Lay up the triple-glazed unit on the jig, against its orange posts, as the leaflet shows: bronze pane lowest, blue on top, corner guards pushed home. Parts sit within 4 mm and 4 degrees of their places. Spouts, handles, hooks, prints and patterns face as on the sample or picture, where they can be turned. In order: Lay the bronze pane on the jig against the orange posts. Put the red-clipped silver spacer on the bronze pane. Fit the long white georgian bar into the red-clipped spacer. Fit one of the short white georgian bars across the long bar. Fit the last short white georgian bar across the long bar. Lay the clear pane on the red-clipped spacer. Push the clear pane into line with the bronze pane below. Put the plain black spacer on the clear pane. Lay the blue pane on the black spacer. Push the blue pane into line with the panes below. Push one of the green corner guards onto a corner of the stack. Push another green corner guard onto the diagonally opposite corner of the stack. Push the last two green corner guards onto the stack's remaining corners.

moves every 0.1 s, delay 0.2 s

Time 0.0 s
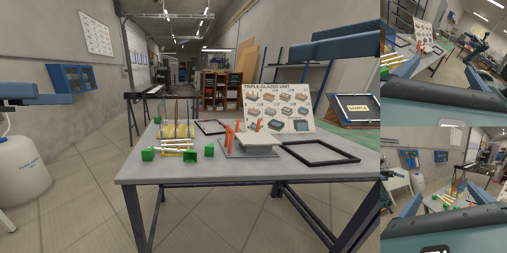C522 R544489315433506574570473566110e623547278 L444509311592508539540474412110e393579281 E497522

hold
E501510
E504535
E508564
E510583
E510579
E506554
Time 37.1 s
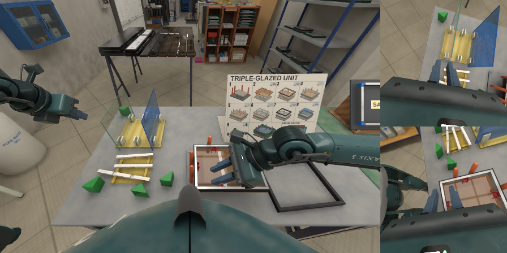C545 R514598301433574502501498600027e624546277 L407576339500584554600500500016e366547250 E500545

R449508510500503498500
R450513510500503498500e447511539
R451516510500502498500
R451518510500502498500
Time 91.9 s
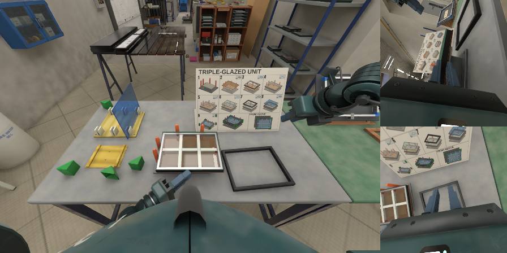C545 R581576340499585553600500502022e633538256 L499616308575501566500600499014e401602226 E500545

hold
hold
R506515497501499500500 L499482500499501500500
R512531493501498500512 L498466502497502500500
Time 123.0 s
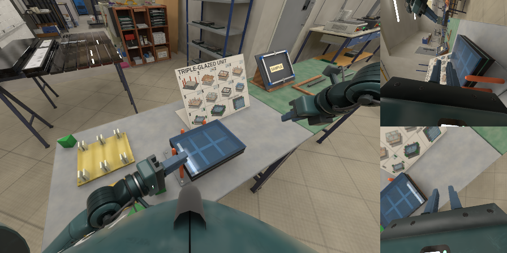C545 R582575340499584554600500502024e633539256 L496586311579510560488599499014e405604222 E500545

L463483539494492512500
L460483538494489510500
L458483536493486508500
L456483533493484506500
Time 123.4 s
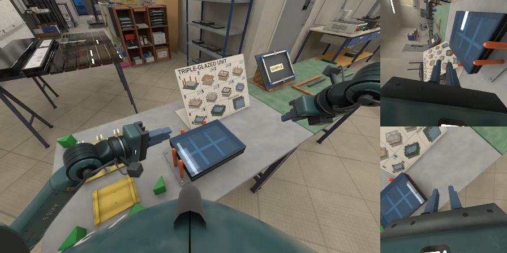C545 R582575340499584554600500502024e633539256 L481579328572530563469595490014e397601245 E500545

L457484530493482504500
L457484527494482502500
L458485525494481500500
L458487522494481499540
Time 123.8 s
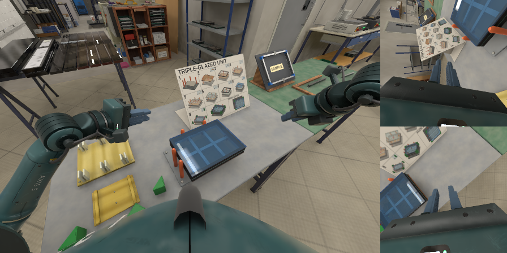C545 R582575340499584554600500502024e633539256 L463572341553542574466590473014e394595256 E500545

L459488520494481498540e499493514
L460488518494482496540e500494513
L461489517495482495540e500494512
L462490516495482495540e499493511
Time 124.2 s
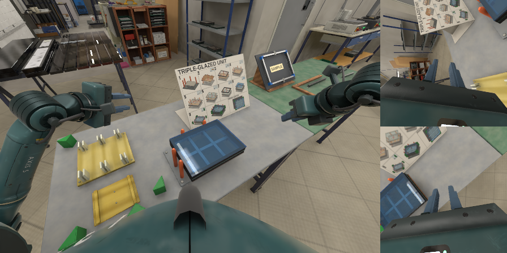C545 R582575340499584554600500502024e633539256 L445566350532548581478588457033e392591263 E500545

L463491514495482495532e499492511
L463492513495482494500e499493511
L463493511496482493500e499494509
L464493510496482493500e500494509
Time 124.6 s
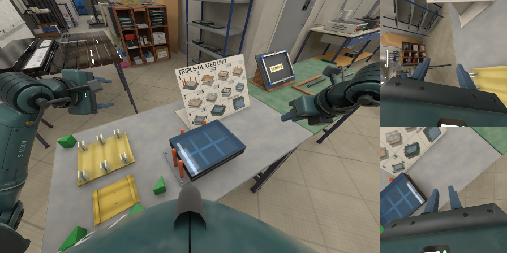C545 R582576340499584554600500502024e633539256 L429562357514552584497585447069e392588268 E500545

L465494509496483493500e500493510
L465495509496483492500e500493510
L465495508497482492500e500493509
L467495507497482492500e494488506
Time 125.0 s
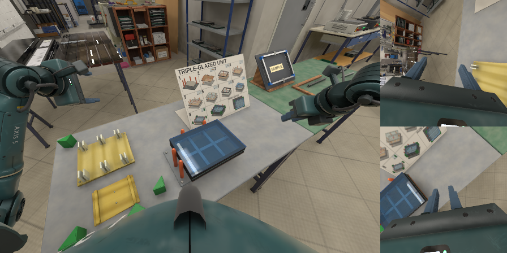C545 R582576340499584554600500502024e633539256 L414559361499557582520581445078e391585272 E500545

L469496506497483492500e486482502
L469497505497483492500e482478499
L469497504497484491500e486481500
L470497503497484491500e488482500
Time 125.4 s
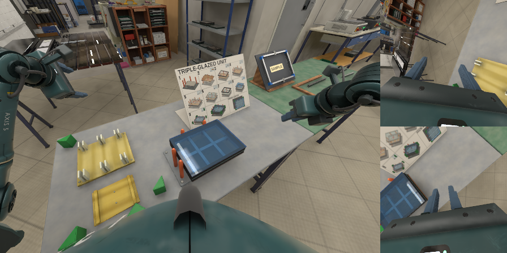C545 R582575340499584554600500502024e633539256 L400557364485561578543575449078e389580275 E500545

L471498503498483491500e490483501
L472498502498483491500e489481499
L473499502498484490500e489480498
L474500501498484490500e492483500
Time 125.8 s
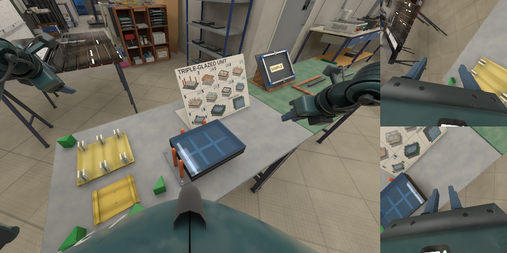C545 R582575340499584554600500502024e633539256 L387556365475566570564566460078e383572275 E500545

L475501500498484490500e493484501
L477501500498483490500e495484503
L478500499497483491500e495482503
L479501499497484491500e498486505
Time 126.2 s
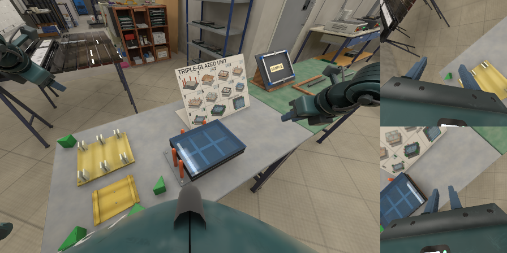C545 R582575340499584554600500502024e633539256 L376557365470573562580554476078e380564275 E500545

L479501499498484490500e500490506
L481502498498484490500e500489506
L482502497498484490500e499487505
L483502497498484490500e498486503
